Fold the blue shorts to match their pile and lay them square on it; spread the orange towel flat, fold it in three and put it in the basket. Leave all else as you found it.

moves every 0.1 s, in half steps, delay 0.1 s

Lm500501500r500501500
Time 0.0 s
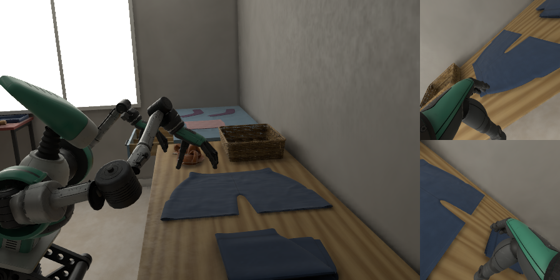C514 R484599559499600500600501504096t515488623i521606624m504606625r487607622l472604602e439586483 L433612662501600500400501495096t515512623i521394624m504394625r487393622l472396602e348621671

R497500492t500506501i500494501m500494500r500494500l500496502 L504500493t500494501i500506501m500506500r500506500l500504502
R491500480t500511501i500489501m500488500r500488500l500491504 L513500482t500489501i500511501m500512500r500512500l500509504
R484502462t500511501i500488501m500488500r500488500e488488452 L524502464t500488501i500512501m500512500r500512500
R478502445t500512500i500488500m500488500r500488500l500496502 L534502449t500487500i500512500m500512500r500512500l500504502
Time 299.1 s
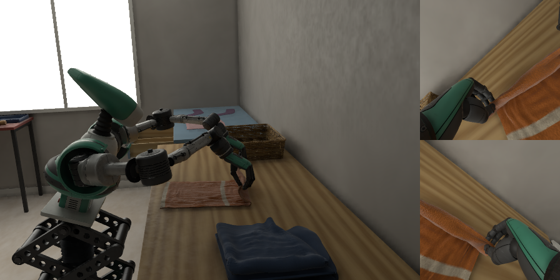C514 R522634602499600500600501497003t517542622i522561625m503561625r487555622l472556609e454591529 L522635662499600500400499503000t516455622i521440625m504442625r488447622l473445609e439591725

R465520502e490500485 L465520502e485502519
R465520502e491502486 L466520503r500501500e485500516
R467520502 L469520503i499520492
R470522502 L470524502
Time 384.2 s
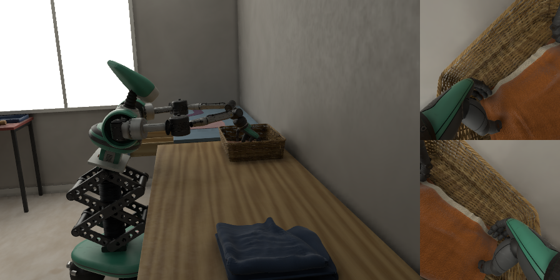C514 R550645764487599499599513510062t515508624i521585625m504585625r487586622l472588609e461598715 L547646823486599500401486496061t515491624i521416625m504415625r487414622l473415611e451598856

R516502501 L514500503i500498500m499498501l500500499
R517502500m500501500 L514500503l500500499
R516500501 L514500500l499495498
R514500500 L513502501
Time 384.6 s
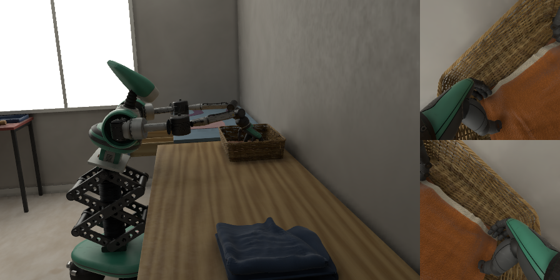C514 R553645764487599499599513510062t515508624i521585625m504585625r487586622l472588609e461598721 L550646823486599500401486496062t515491624i521415625m504414626r487414622l474418611e452599852

R511500500m499501500 L508502500m500499500
R508502500 L506502500
L503500500
Ri499501500
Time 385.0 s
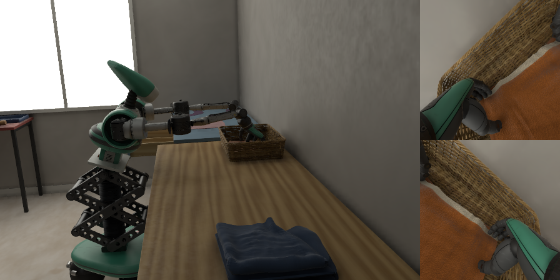C514 R555645764487599499599513510062t515508624i521585625m504585625r487586622l472588609e461598726 L552646823487599500401487496062t515491624i521414625m504414625r487414622l474416611e453599848

R500500500
hold
R500500500499500501500
R500498500 L500498500i501500500
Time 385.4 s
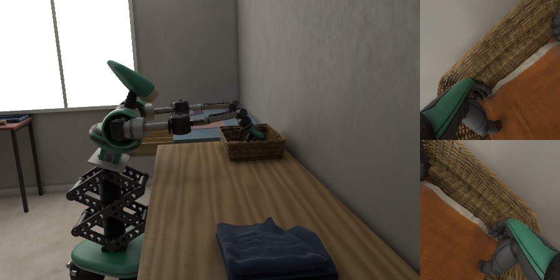C514 R556645764487599499599513510062t515508624i521585625m504585625r487586622l472588609e461598726 L552646823487599500401487496062t515491624i521414625m504414625r487414622l474416611e453599848

R500488500i500501500m501500501 L500488500m501499500
R500476500t500497500i500504500m501504501r500503500l501501500 L500476500t500504500i500496500m501496500r500497500l499494498
R497462500501500499500t500491500i501511500m501509500r500509500l500506498 L497462500499500499500t500509500i500490500m500489500r500491500l499488496
R492450500501500496500t500486500i500513500m500513499r500514500l500511496 L493450499499502496500t500514500i500489500m500486500r500487500l498484494e493472518
